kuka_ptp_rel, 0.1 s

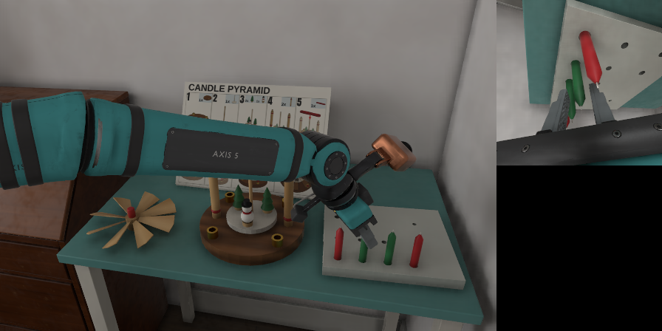R joints 19 5 105 -9 41 16, 749 -264 889, 43 -26 -87, 50 87 -1, 30. Camera 151 -529 1394, 63 61 -48, 68 -73 -4

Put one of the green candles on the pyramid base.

PTP_REL {A1 0.02, A2 -0.02, A3 0.06, A4 0.05, A5 0.03, A6 -0.04}
GRIP(0.4)
